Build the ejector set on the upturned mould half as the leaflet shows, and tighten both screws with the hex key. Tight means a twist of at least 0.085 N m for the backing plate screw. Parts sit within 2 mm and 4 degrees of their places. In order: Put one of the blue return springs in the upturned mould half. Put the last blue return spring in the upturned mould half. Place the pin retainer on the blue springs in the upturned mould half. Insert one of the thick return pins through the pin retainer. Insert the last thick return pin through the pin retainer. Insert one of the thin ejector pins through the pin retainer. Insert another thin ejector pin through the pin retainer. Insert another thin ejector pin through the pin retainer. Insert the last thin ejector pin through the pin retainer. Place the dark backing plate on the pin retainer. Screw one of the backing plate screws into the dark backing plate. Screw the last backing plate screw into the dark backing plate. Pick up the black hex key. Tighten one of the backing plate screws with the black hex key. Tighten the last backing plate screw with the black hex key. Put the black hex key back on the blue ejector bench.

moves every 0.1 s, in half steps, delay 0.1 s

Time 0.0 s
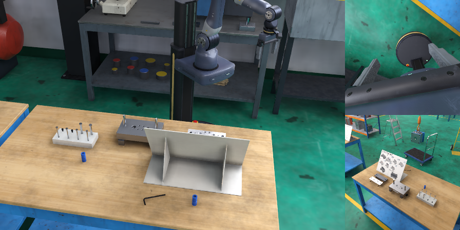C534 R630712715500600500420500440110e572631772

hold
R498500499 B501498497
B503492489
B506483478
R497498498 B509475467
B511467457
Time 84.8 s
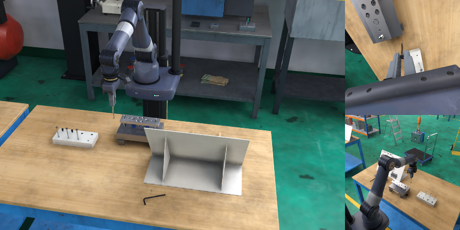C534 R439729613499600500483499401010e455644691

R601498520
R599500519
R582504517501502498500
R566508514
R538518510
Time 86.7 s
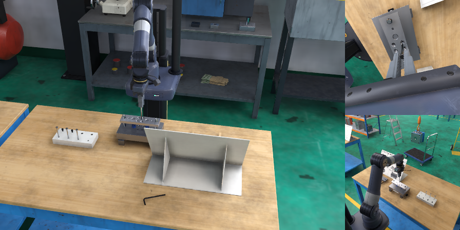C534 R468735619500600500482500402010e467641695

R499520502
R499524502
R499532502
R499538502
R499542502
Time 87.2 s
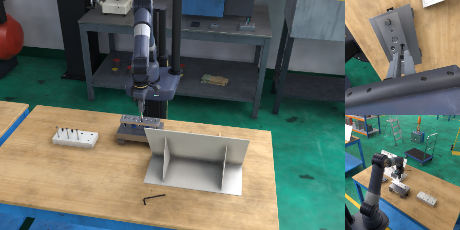C534 R468743619500600500482500402010e467643692

R499542502
R499542502
R499538502
R499532502
R499520502
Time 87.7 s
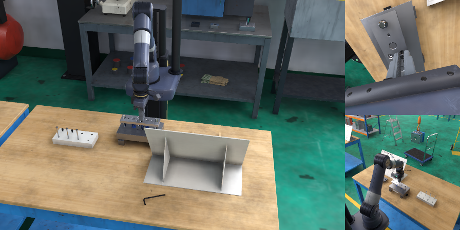C534 R468754619500600500482500402010e467646687

hold
hold
R499498502500500500515
R499498502500500500510
hold
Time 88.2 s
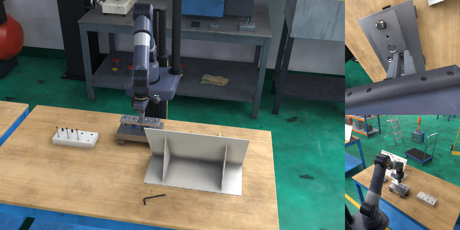C534 R468756619500600500482500402016e467647686

hold
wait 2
R497482501
R491468500500500500504
R463474497
R430490493
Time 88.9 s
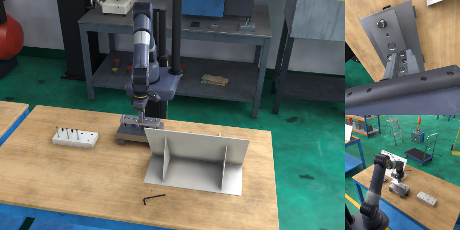C534 R467752618500600500483500402024e466646688

R411500491
R400502490
R398504489
R398504489
R402504491
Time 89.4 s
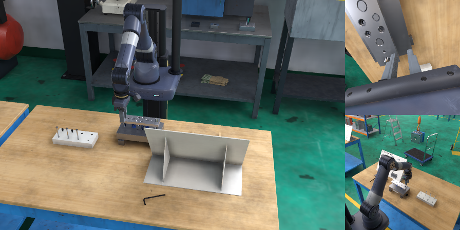C534 R441752615500600500482500402024e454649685

R403504489500500500504
R400504490
R400504490
R401502488
R403502489
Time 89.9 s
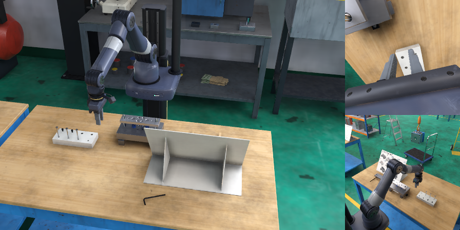C534 R414753612500600501483501402028e440657680

R406504491
R415504491
R439506493499500502503
R467508497
R486506501499498502496
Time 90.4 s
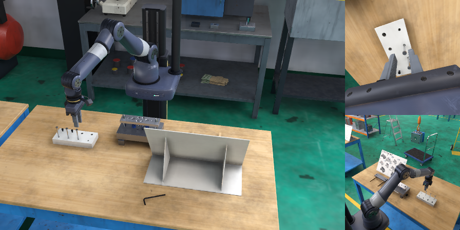C534 R392755609500600500483500402031e430666677

hold
hold
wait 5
R502498501
hold
hold
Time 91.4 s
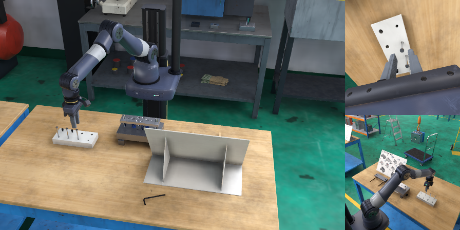C534 R391756609499600500483500401027e430666677

R501498503
hold
R501500503
R501516503
R503530504499502497500
R501534503
R501528503500500500500
R501514503
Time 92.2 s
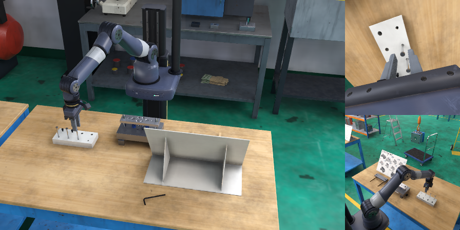C534 R391762609501600500483500402027e429668675

hold
hold
R499500502500500500473
hold
R502498501
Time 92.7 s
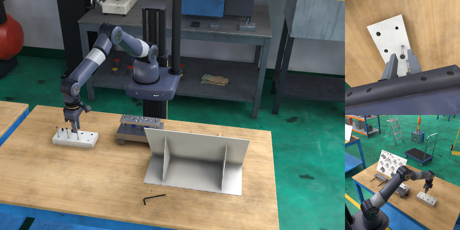C534 R391764609500600500483500401015e429669675

hold
hold
R501498503
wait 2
R501480503
R499460502
R499440502
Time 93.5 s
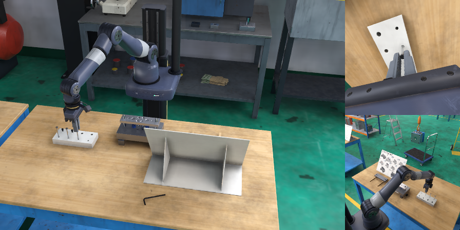C534 R392761609500600500483500401010e430667676

R499428502
R502412501
R503402502
R514406503
R530422508
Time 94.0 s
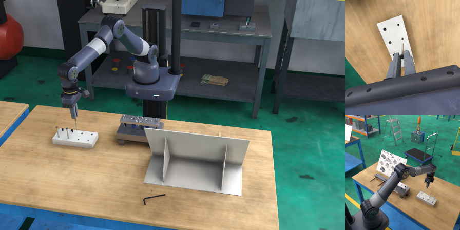C534 R392738609500600500483500401010e433659681

R554448514
R577470518
R591488522
R599494524
R603496526
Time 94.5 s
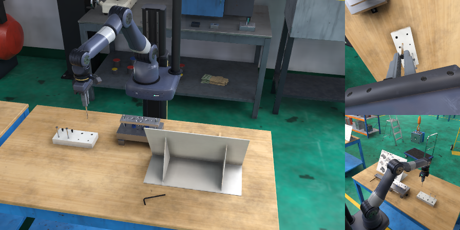C534 R408729612500600500483500401010e442650687

R602498523
R602498523
R604498524
R603498526
R601498525
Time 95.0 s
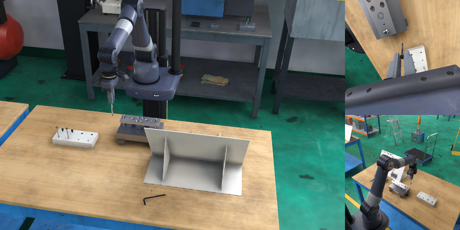C534 R439728619500600500483500401010e458640698

R604498524
R602500523
R587504521
R566508517
R540516511
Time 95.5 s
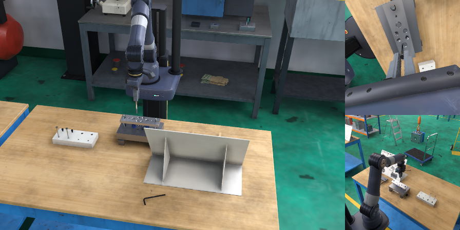C534 R466729625500600500483500401010e467637703

R518522505
R503516502
hold
hold
hold
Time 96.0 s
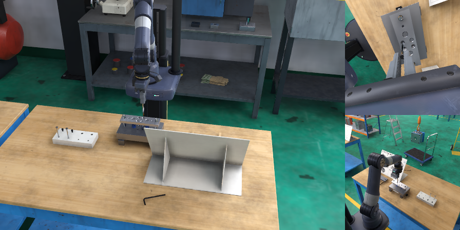C534 R470733626500600500483500401010e467638702

hold
hold
R497500501
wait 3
R498510503
R498522503
R496524503
R499520502
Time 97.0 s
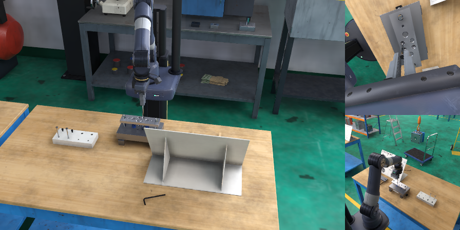C534 R469737626500600500483500401010e467638700

R499524502
R499532502
R499538502
R499540502
R499542502
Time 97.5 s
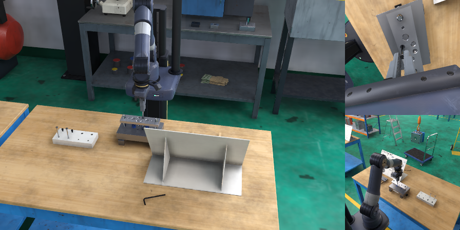C534 R469746626500600500483500401010e467641696

R497542501
R497538501
R499534502
R499518502
hold
